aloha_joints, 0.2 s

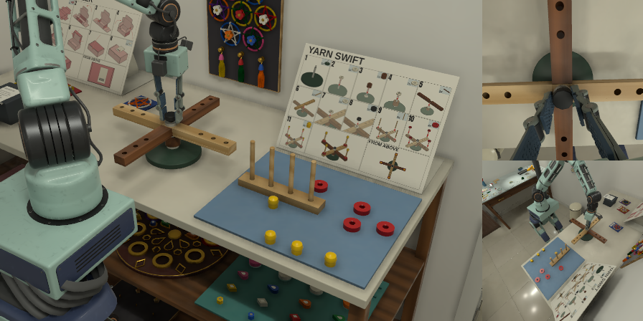R joints -54 44 -55 103 43 56 150, 510 116 910, 1 0 -100, 18 -98 0, 32. Torso joints 339. Base. Camera -554 -721 1610, 73 43 -54, 50 -86 0
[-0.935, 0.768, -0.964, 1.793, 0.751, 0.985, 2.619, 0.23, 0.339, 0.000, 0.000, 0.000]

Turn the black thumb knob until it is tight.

[-0.935, 0.766, -0.961, 1.794, 0.748, 0.983, 2.607, 0.33, 0.339, 0.000, 0.000, 0.000]
